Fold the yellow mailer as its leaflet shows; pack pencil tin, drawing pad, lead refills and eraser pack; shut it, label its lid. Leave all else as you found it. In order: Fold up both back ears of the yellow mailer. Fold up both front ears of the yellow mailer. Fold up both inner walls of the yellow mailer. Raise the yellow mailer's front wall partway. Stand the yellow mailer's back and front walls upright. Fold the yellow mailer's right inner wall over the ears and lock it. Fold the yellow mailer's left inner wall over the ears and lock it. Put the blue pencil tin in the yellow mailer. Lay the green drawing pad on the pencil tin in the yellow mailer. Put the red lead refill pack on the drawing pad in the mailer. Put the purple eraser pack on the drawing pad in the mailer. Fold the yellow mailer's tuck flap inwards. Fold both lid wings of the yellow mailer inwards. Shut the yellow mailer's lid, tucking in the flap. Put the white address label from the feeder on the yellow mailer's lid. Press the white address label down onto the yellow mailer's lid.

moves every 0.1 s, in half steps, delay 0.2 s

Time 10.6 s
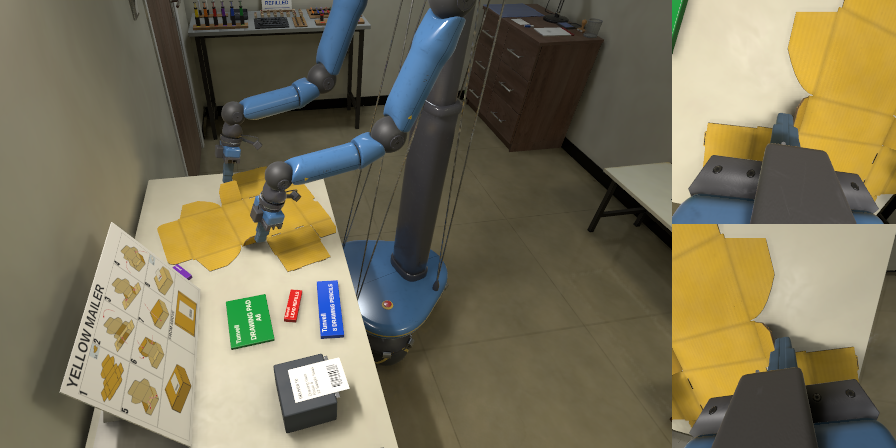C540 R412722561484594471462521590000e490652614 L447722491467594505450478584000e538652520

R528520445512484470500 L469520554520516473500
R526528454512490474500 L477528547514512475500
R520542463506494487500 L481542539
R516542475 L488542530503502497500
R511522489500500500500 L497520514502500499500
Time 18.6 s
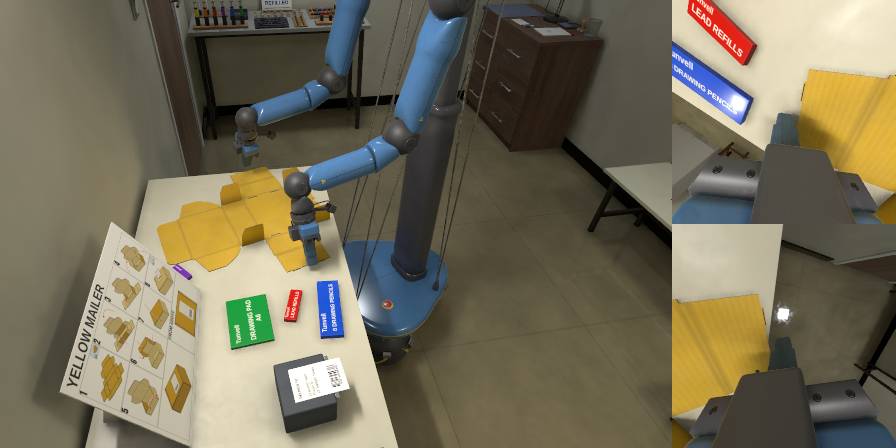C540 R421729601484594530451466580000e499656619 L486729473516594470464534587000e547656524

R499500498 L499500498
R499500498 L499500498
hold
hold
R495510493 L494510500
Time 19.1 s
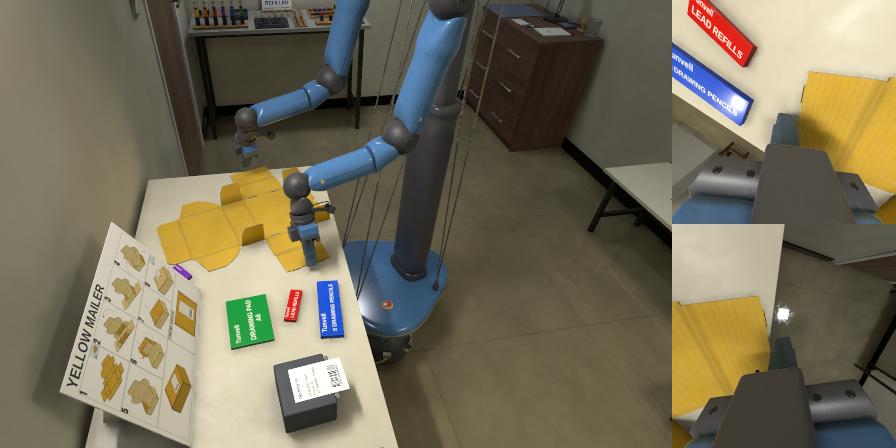C540 R420730601484594530451466580000e499656619 L486730473516594470464534587000e547656524

R493520488 L489520500
R496518491 L492520501
R502510493 L495514504
R505504492 L495506510
R507504489500500500500 L493504515
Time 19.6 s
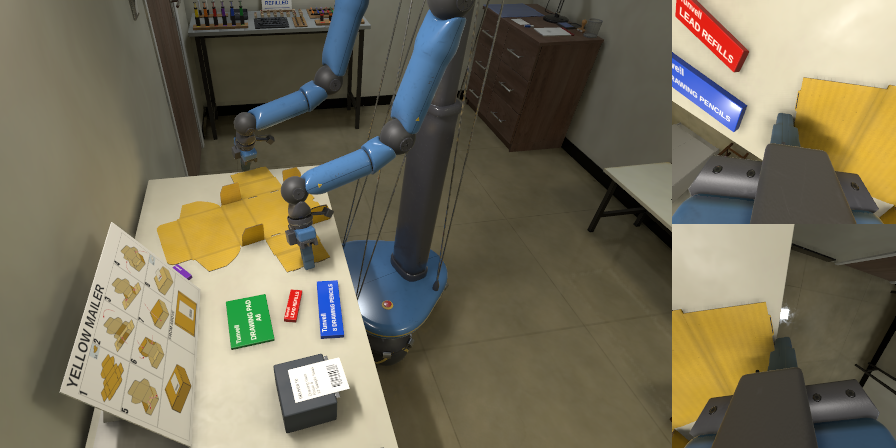C540 R420733599484594530451466580000e496655618 L484733473516594470464534587000e545655523

R504504492 L494504513
R502502493497498503500 L495502508500502504500
R502492493487490522500 L495492508490512525500
R504478492474484540500 L495478508482518543500
R509466490466496530500 L497466514495502543500
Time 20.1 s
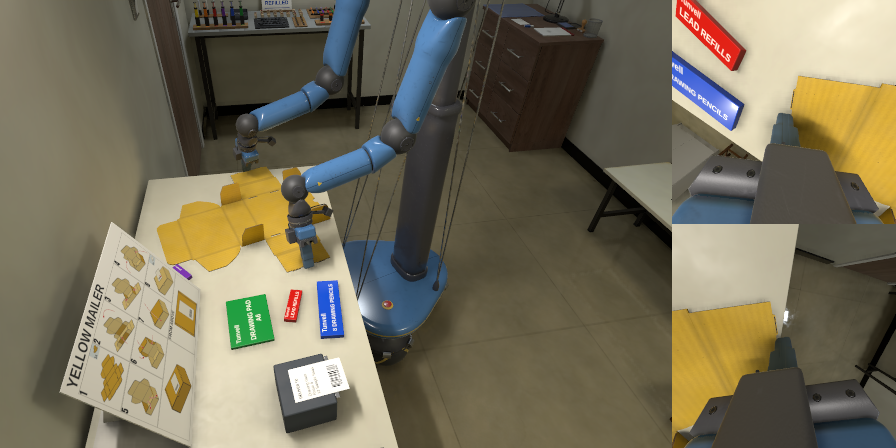C540 R420733598480593529452464580000e497655617 L483733474512593466463536586000e545655524

R514464486462514508500 L496464518516486537500
R510472481455516487500 L491472521538484533500
R509480478445510473500 L485480523554490531500
R509480473439504469500 L482480526561496531500
R513478467437500468500 L481478530561500533500
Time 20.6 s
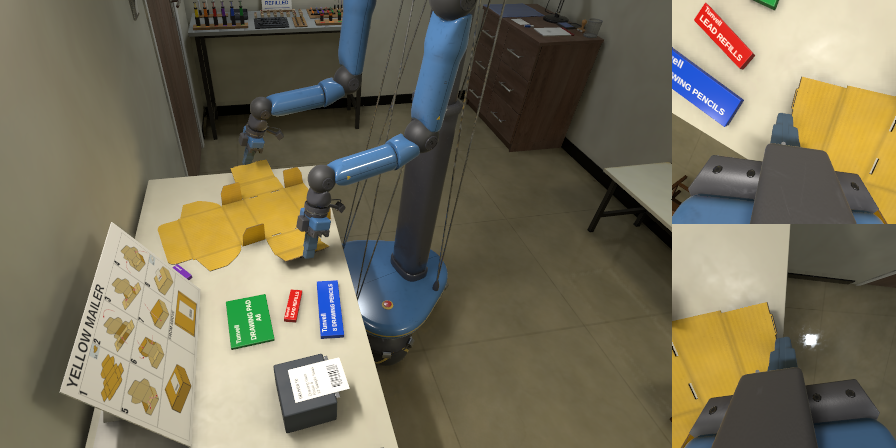C540 R422725596470595499460489591000e512658627 L483725477481595477449511586000e561658530

R518482463439498467500 L482484537561502533500
R520490463441498469500 L480490537559504531500
R520496463446494471500 L480496537553508527500
R519508465458488473500 L481508535546512519500
R512532481486478473500 L491532522531520497500
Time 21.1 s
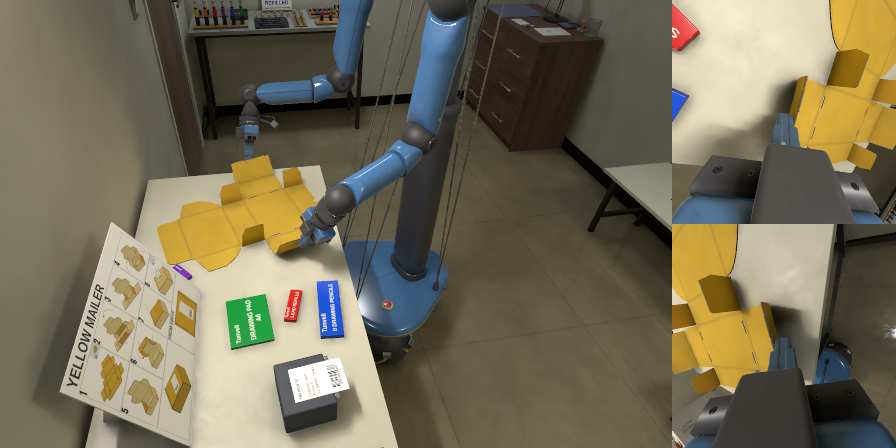C540 R426720587497584446466550580000e507658628 L478720485455584530456450575000e560658526

R503556497511470472500 L500556506516530475500
R505534492523476483500 L497534510501526470500
R514486475532488499500 L488484526484512474500
R525452463532496512500 L484452542473502480500
R533442456526498514500 L482442554474500486500
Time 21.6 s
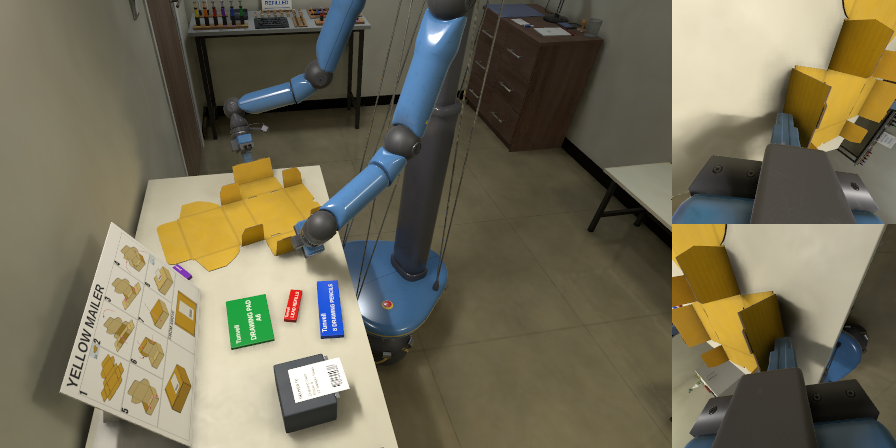C540 R428727583525581448463558573000e488653626 L476727490473582551463442573000e546653512

R536448448522500513500 L477448560477500489500
R535458440519500510500 L471458564481500490500
R534472432515500507500 L465472566485500493500
R535484427514500508500 L461484568487500494500
R530492438511500507500 L467492559489500493500
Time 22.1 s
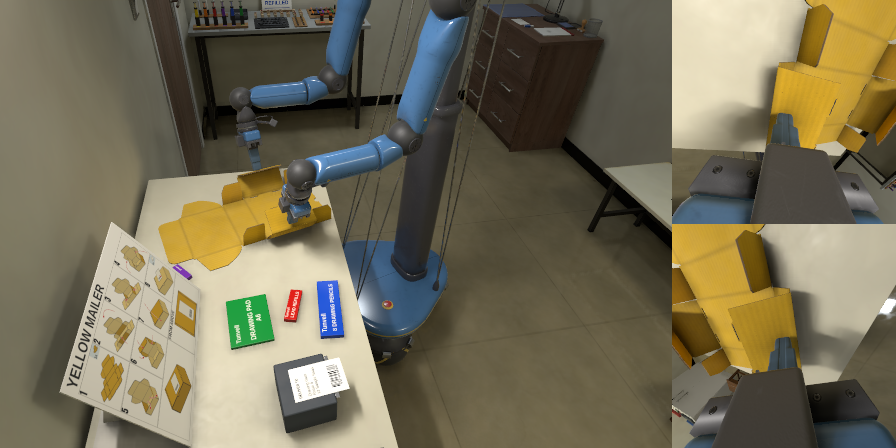C540 R437714569517593468457536583000e499656621 L469714505484593532458464583000e549656523

R524500455508500505500 L474500546492500496500
R514502474 L485502527496498500500
hold
R500478496 L497476503500500500500
R502438495 L496436506
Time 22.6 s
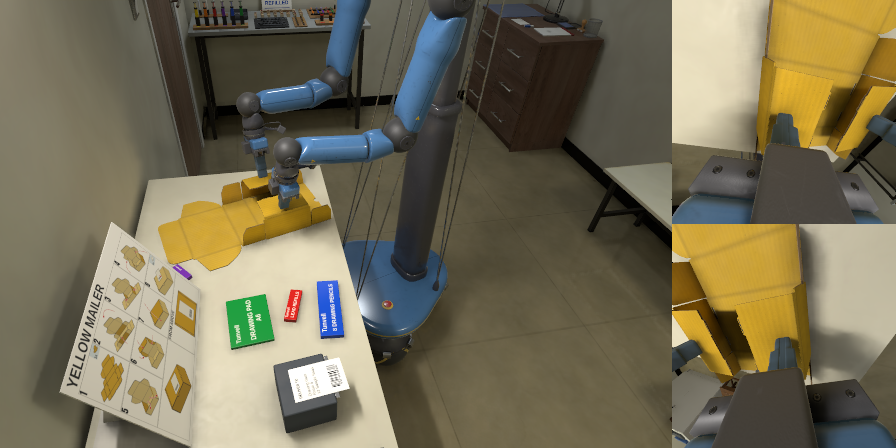C540 R443712556513596475456528585000e501656617 L463712518488596525456472586000e546656527

R497410503 L500412496
R491406521 L511408479500500500540
R504440533501484504500 L505458490496500500540
R529490536505458507500 L482536522486498497540
R543518535506440511500 L467584544477498496540
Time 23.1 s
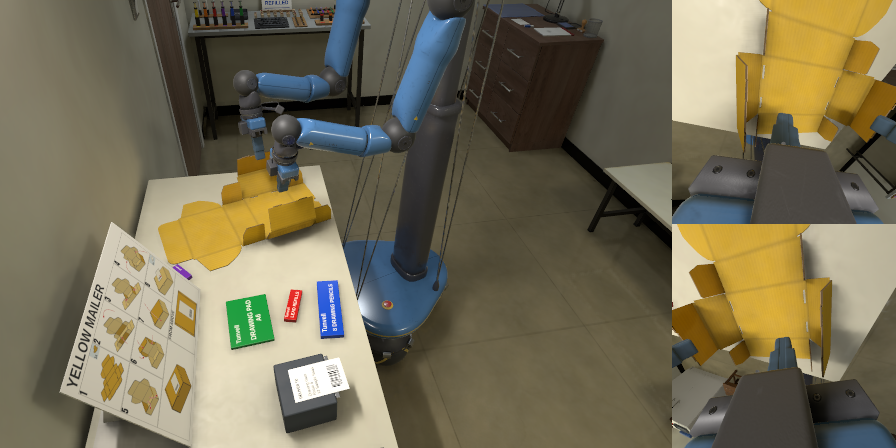C540 R442694558512596475454528585000e499655616 L463694516487596524457473586000e545655526

R541520530504436511500 L465592549473498497540
R538518526504436511500 L465594549470498500540
R539518524504434511500 L466594547471500502540
R541520523504434511500 L475588535478500504539
R543522524504436511500 L486580520486498503500
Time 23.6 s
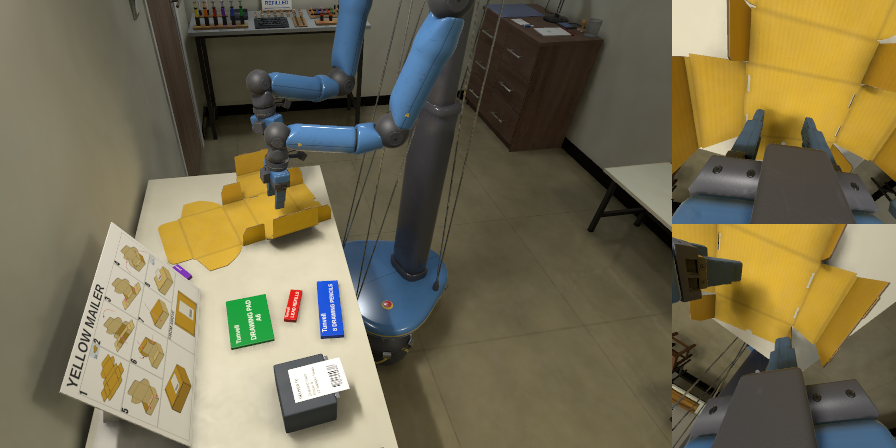C540 R453697567513598487413518547000e507657621 L455717528490599502455494589062e541655531

R550530530502436512500 L495560508493498503500
R556536537502436512500 L499534503
R565546542503436514500 L500518500
R569556547503436514500 L502516499
R553554538504448509500 L502522499
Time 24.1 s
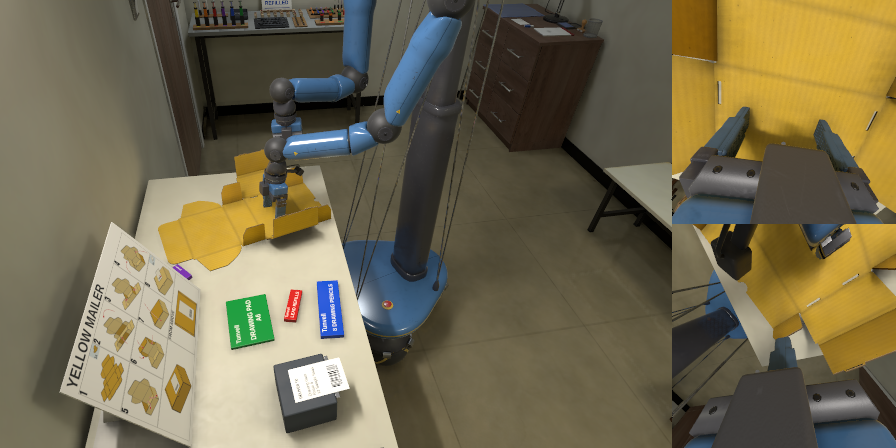C540 R467706575506600497401506487000e519658630 L452733532488599492454501589093e536653534

R524546519502468506500 L502526499
R504550505501484502500 L502526499499500496500
R496562500
R496550500
hold
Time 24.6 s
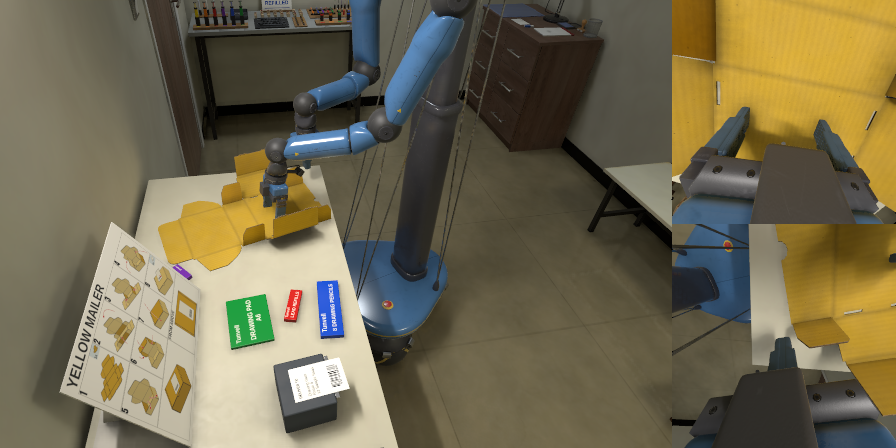C540 R477720582500600500411500454000e529657642 L452733532488599493455500589093e535652534

R497502499 L502526499
hold
R495502498
hold
R490500497
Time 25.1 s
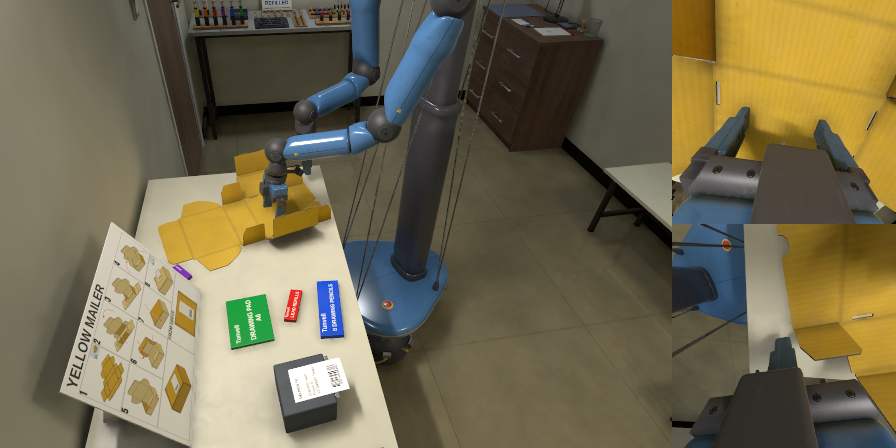C540 R477725582500600500411500455000e529657641 L452733532488599494455500589093e535652534

R481500494
R475502490
R480502492
R488498496
R485490493
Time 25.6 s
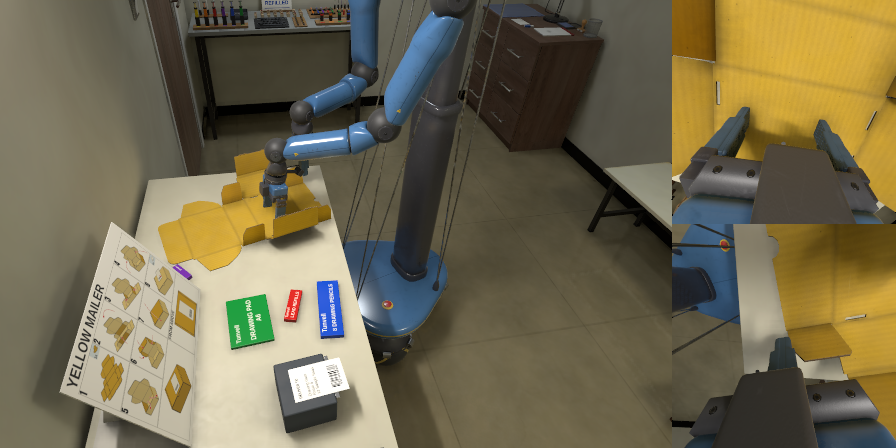C540 R475725581500600500411500455000e527657639 L452733532488599494455500589093e535652534

R481482490
R478478487
R475478486
R473480485
R470480483499500498500
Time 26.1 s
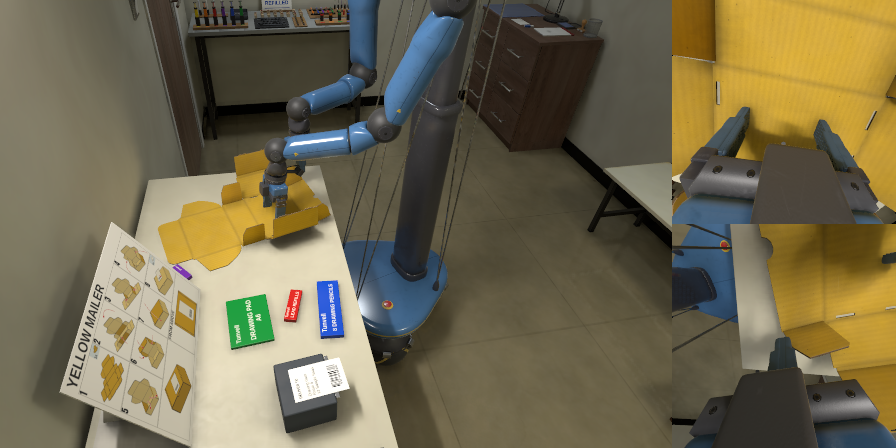C540 R472721579500600501411501455000e526658637 L452733532488599494454500589093e535652534

R462478478500500496500
R457480476502500495500
R452486473504500494500
R450492474504500492500
R450500474504500492500
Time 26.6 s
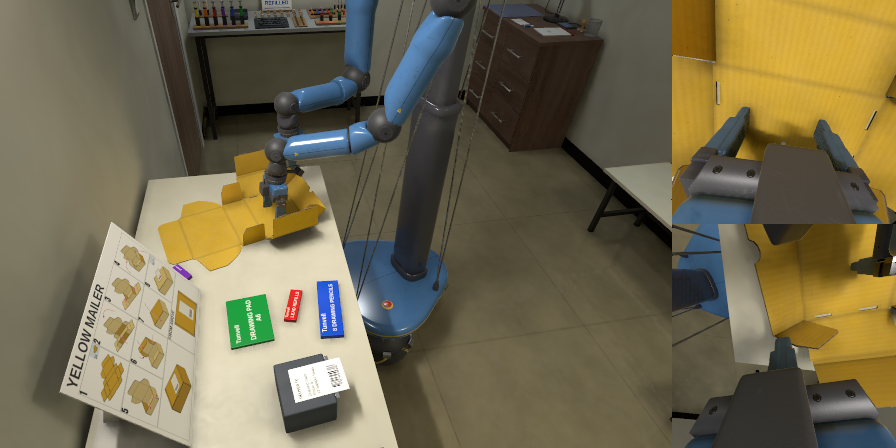C540 R465715575504600503411505454000e519658630 L452733532488599493454500589093e535652534

R452506473504500492500
R453514473504502492500
R457518477502502495500
R474514488501500497500
hold
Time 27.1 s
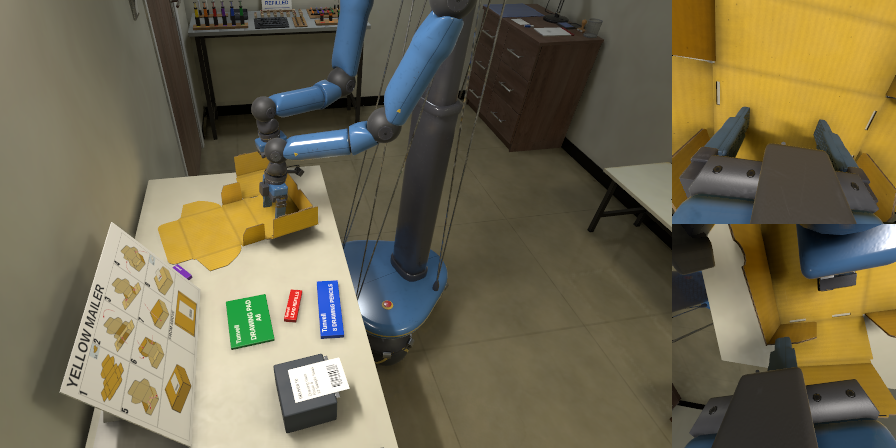C540 R453715568512599506412513455000e506657619 L452733532488599494454500589093e535652534

hold
R496498500
R498476501
R490460495
R450472476497500503500
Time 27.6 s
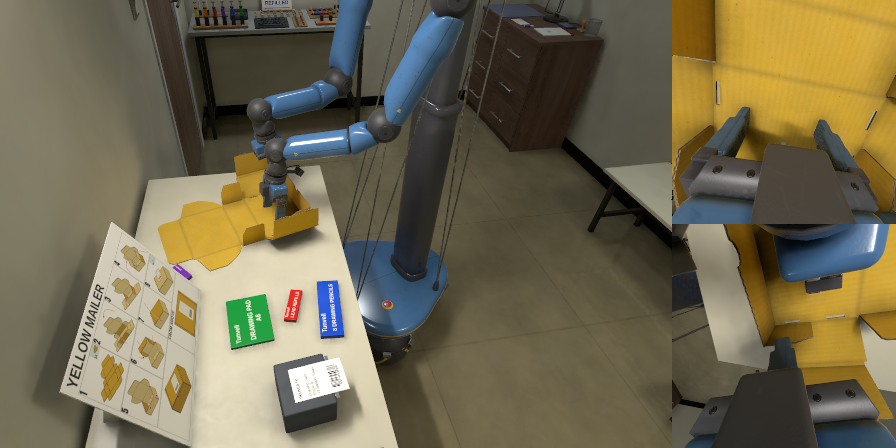C540 R451715568512599506412514455000e503656616 L452733532488599494454500589093e535652534

R407492456496500508500
R390502445496500508500
R389502443493500511500
R389500443490500514500
R390504445489500517500
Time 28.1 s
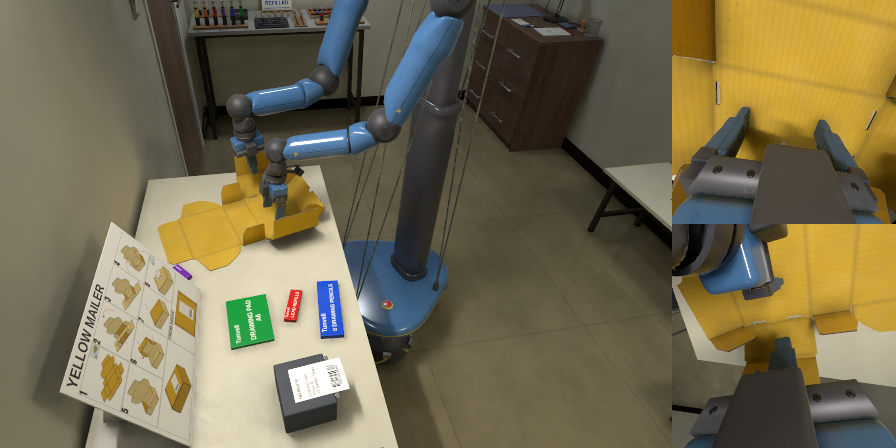C540 R432710558507600503411507455000e492652608 L452733532488599494454500589093e535652534

R392514446488500519500
R402526454487500518500
R433530469492500512500
R465536485495500508500
R485554495
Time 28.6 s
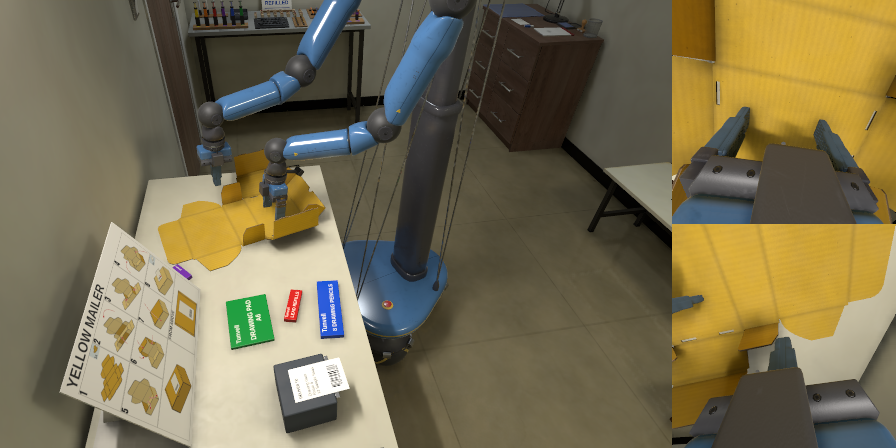C540 R405713545492599494411490455000e474639596 L452733532488599494454500589093e535652534

R493568498
R496550500
hold
hold
R497504499
